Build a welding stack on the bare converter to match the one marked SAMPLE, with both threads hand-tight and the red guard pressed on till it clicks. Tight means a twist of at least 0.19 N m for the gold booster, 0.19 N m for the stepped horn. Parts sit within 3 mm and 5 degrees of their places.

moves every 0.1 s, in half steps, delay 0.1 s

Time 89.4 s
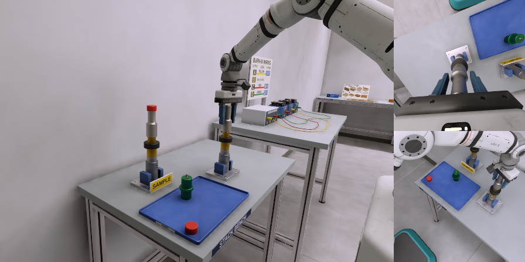C514 R530547484500600500425500434050e572450410

R500500500500416500500
R500500500498396499500
R500500500497394501500
R500500500499394502500
R503500499499392502500
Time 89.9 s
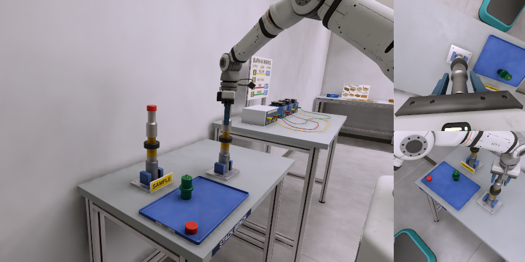C514 R530547484500600500495500400050e572450410

R501498498500392500500
R500498500500394500500
R500498500499394502500
R500500500497392501500
R500500500498392499500
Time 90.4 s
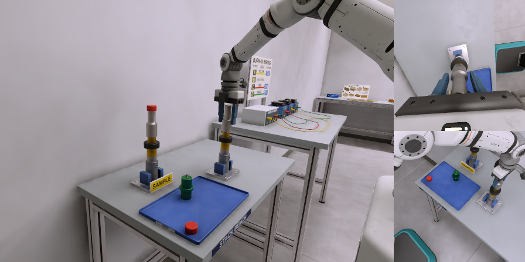C514 R530546484500600500580500441050e572450410

R500500500500392500500
R500500500499394502500
R502498501499394502500
R500500500500392500500
R501500498500392500500
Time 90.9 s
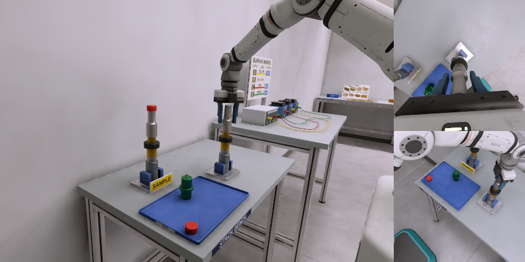C514 R530546484500600500594500535050e572450410

R501500498500394500500
R500498500500394500500
R500498500498392499500
R500500500497392501500
R500500500499394502500
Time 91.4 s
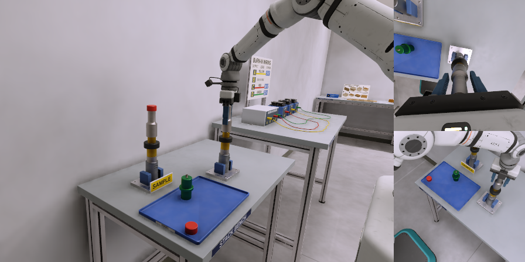C514 R530546484500600500522500598050e572450410

R500500500499394502500
R500498500500392500500
R500500500500392500500
R500500500499392502500
R501500498499400502500
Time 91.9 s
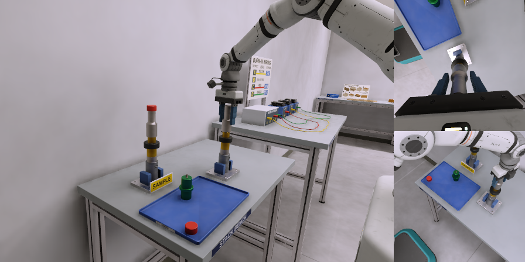C514 R530546484500600500431500572050e572450410

R502500501500438500500
R500498500500476500500
R500498500500496500500
R500500500500500500460
R500500500500502500460
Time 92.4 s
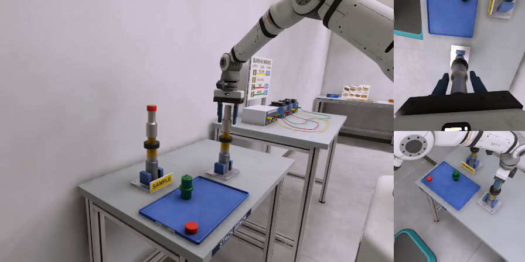C514 R530546484500600500409500541050e572450410

R500500500500502500460
R501498498500500500460
R501498498500500500461
hold
R500500500500508500500
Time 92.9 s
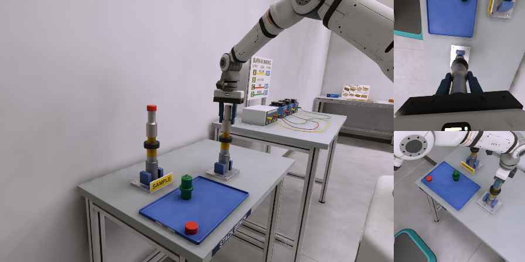C514 R530546484500600500409500541038e572450410

R500500500500544500500
R500500500500586500500
R500500500501606498500
R500500500501610498500
R500500500501610498500
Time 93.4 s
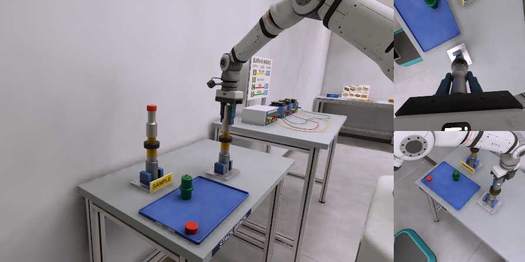C514 R530547484500600500450500587038e572450410

R500500500501610498500
R500500500501610498500
R500500500501610498500
R500500500501610498500
R500500500501610498500
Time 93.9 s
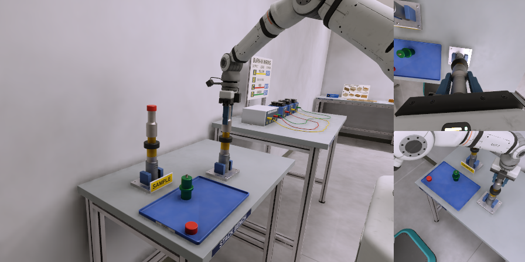C514 R530547484499600500547501588038e572450410

R500500500501610498500
R500500500501610496500
R500500500501610496500
R500500500501610498500
R502500501501610498500
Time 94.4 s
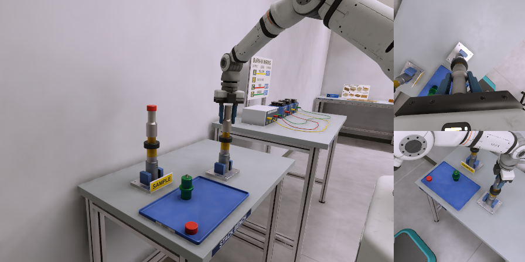C514 R530547484499600500600501506038e572450410

R502500501499610497500
R502498501499610497500
R502498501499610496500
R502498501499610496500
R502498501499610497500
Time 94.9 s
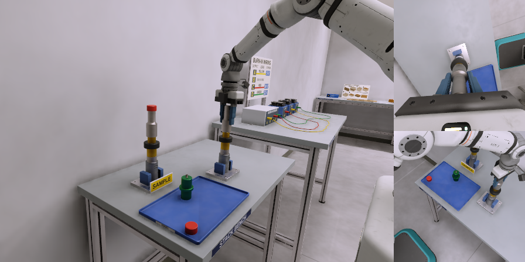C514 R530547484499600500558501419038e572450410

R503498499499610497500
R501498498499610497500
R501498498499610497500
R502500501499606497500
R503500499500570500500
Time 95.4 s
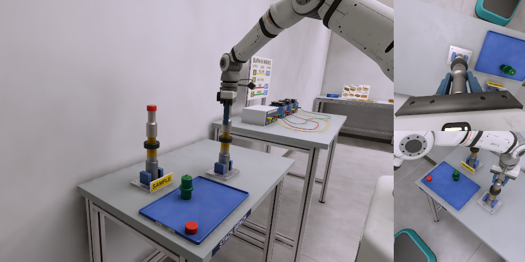C514 R530547484500600500465500406038e572450410

hold
R500500500500508500500
R500500500
hold
R500500500500504500514
R500500500500504500512
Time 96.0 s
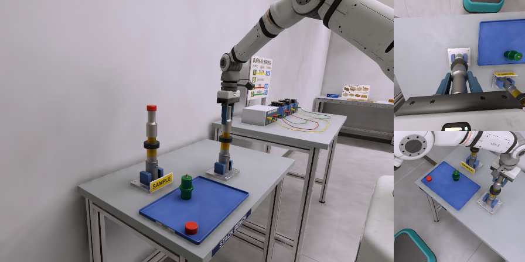C514 R530547484500600500446500416038e572450410

hold
hold
hold
hold
R500486500500496500500
R500470500500490500500
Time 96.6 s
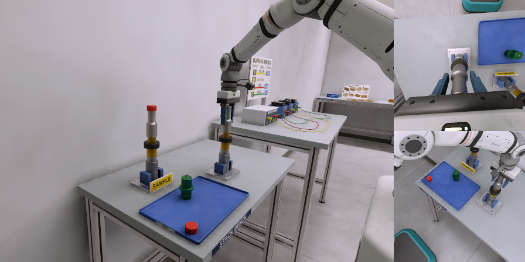C514 R530547484500600500445500416050e572450410

R500444500500482500500
R501422498500476500500
R501404498500470500500
R499398497498466499500
R496412488498464499500
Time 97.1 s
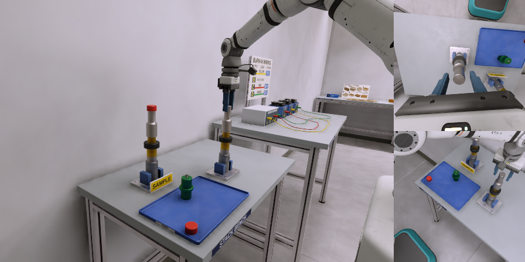C514 R530530484500600501461501408050e574444406

R494438476500464500500
R489470460500464500500
R483500445498464499500
R479532433498464499500
R476554424499464502500
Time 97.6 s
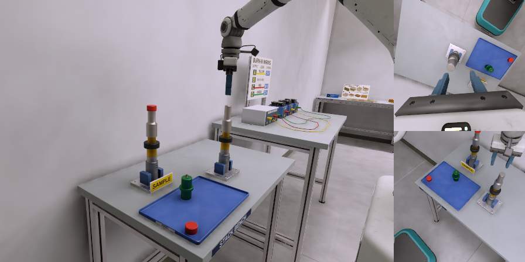C514 R528517476500600500494500400050e575437399

R476564419499464502500
R476566419500466500500
R474568418500466500500
R476568419500466500500
R476568419498466499500
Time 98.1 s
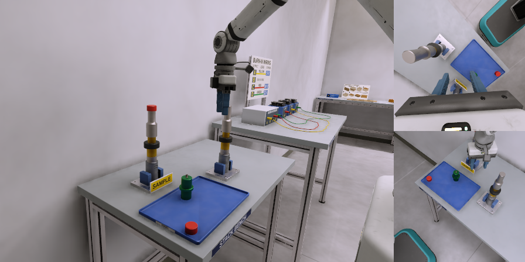C514 R521534455500600500526500403050e571432390

R476568419498466499500
R476568419499466502500
R476566419499466502500
R476566419500466500500
R474568418500466500500
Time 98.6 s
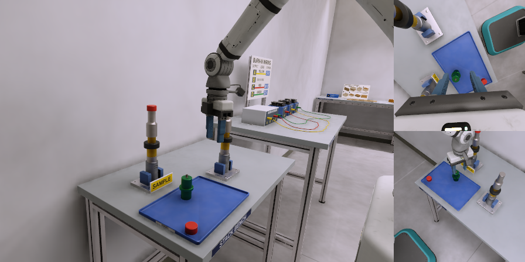C514 R515552433500600500555500417050e564432385

R476568419499466502500
R475568421497466501500
R475568421498466499500
R474568418500466500500
R476566419499466502500
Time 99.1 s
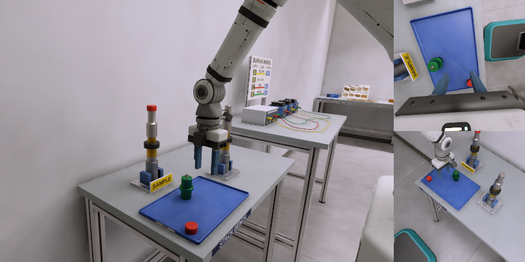C514 R508571412500600500579500438050e553438380

R477566422499468502500
R478562426500470500500
R481554434500472500500
R485538452500480500500
R491524471497488501500
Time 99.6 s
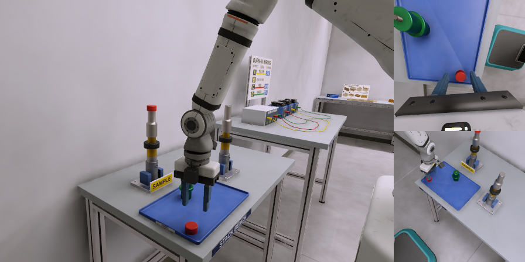C514 R502588392500600501593500463050e540447373

R496512488499494502500
hold
hold
R500498500
hold
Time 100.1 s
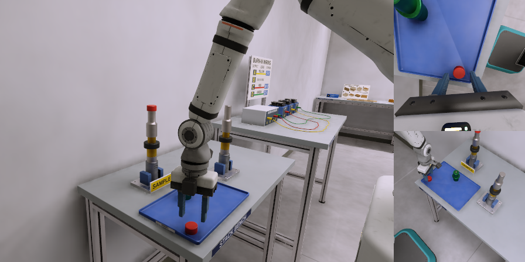C514 R500592388500600500595500469050e537449372

hold
R499506497
R498516495
R496528494
R496534494
R498530495
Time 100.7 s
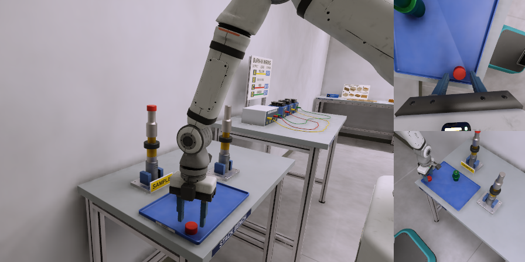C514 R500596387500600500595500469050e535451372

R499522497
hold
hold
hold
R500500500
R500500500500500500460
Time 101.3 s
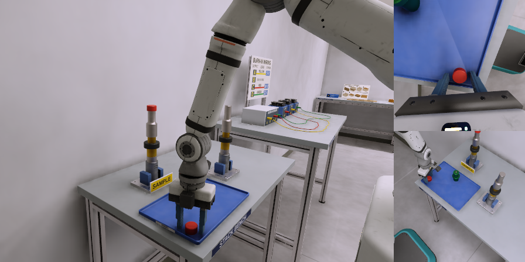C514 R499600387500600500595500469050e533455373

R500500500500500500460
R500500500500500500460
R500500500500500500460
hold
hold
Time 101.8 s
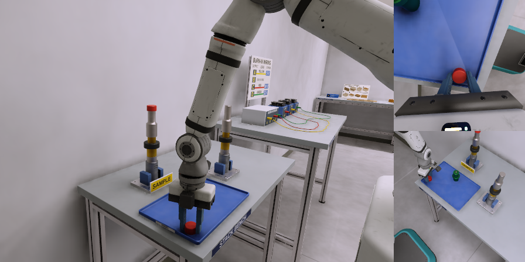C514 R499600387500600500595500469033e533455373

R500498500
R500490500
R502476501500498500500
R502454501500494500500
R500434500498492499500
R500426500498492499500
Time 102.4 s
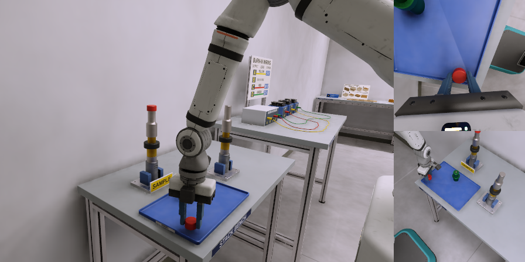C514 R499595387500600500596500471033e535451372

R500428500500492500500
R500446500
R501466498501498498500
R500486500
hold
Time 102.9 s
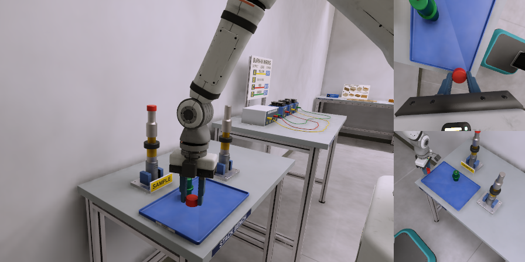C514 R500579387500600500597500476033e543440368

hold
hold
R503492510500498500500
R508484524500496500500
R515470546499494502500
R521458565500492500500
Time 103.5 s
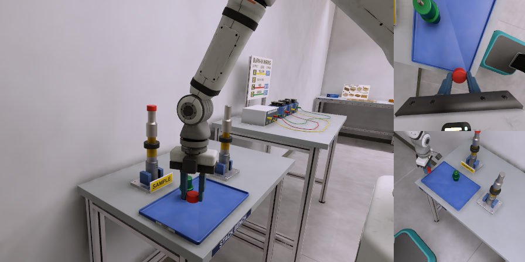C514 R500577389500600500597500477033e545439369

R527450580500490500500
R528444589500488500500
R529442591500488500500
R529442591501488498500
R527444590501488498500
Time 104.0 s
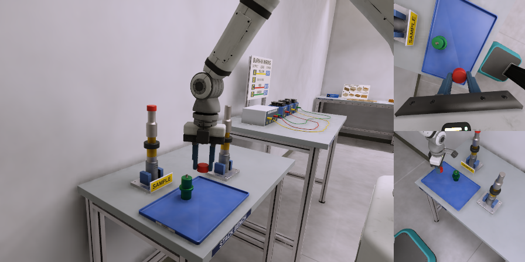C514 R507564410500600500599500487033e556433377

R527444590500488500500
R529444591500488500500
R529442591500488500500
R529442591500488500500
R529442591500488500500
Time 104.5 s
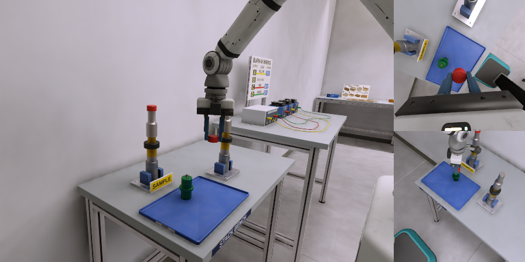C514 R515548434500600499600500498033e566431384

R529444591503488499500
R529444591503488499500
R529444591500488500500
R529444591500488500500
R529444591500488500500
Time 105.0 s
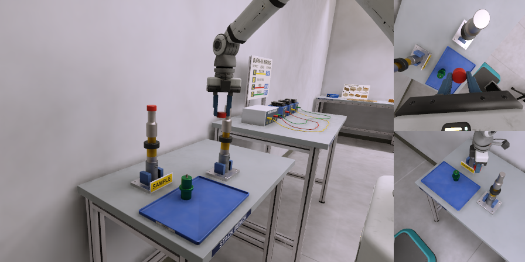C514 R522533459500600500600500510033e572433392

R527444590500488500500
R527458584500488500500
R524476575500488500500
R515500548502490501500
R506518519503494499500
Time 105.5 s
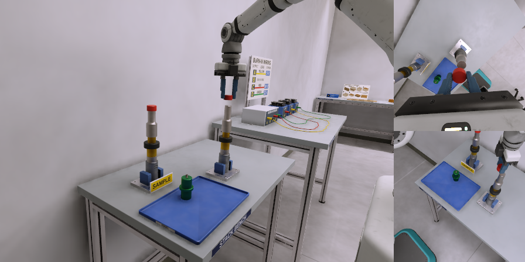C514 R530521482500600499598500521033e575441403

R499516502
hold
R500500500
hold
R501500498
R500508500
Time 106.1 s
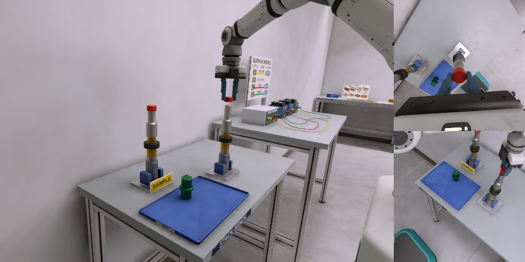C514 R530523484500600500597500524033e574443405

R500516500
R500522500
R501522498
R501520498
R500518500
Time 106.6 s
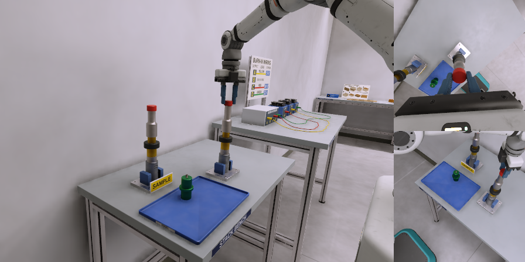C514 R530527484500600500597500524033e574444406

R499522502
R499518502
R501516503
R499520502
R499520502
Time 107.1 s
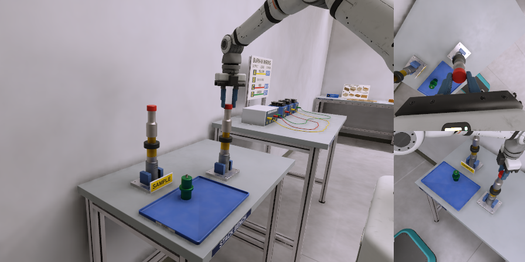C514 R530530484500600501597500524033e573445406

R499520502498500499500
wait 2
R499514502
R499506502
R499500502
R501496503
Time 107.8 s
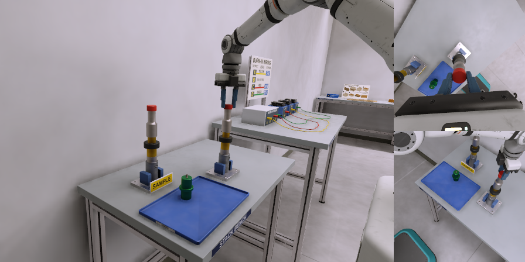C514 R530530484500600501597500523033e574445406

R501494503
hold
hold
R499494502500500500516
hold
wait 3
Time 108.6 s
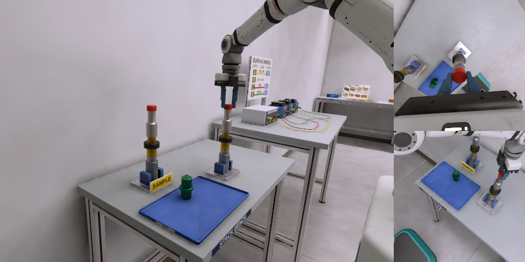C514 R530530484500600500597500523033e574445406

hold
hold
hold
R500492500
R500482500
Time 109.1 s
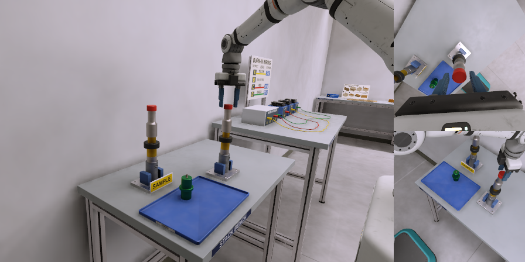C514 R530530484500600500597500523049e574445406

R505462493
R513442481
R526442458
R542458430
R549474416
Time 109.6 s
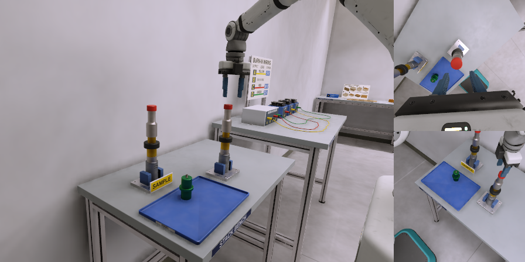C514 R534519478500600500597500523049e577438401

R549480418
R538486435
R524490457
R513494477
R505498491
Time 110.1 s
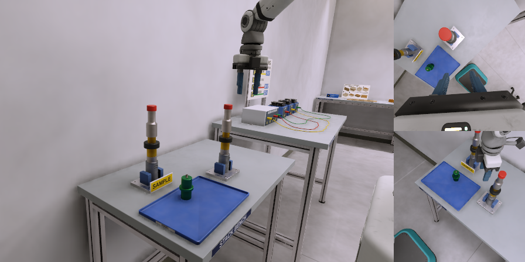C514 R544514461500600500597500523049e585424385

hold
hold
R500500500
hold
hold
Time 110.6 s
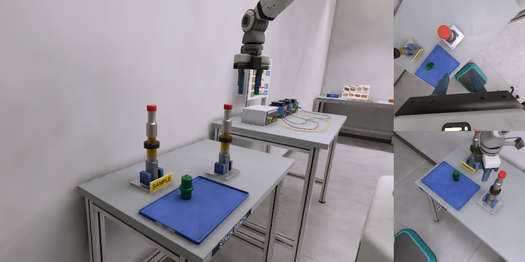C514 R544514460500600500597500523049e586423384

hold
hold
hold
hold
hold
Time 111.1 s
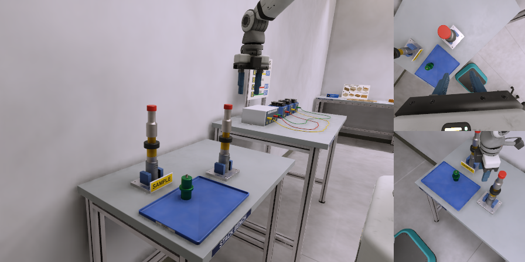C514 R544514460500600500597500523049e586423384

done
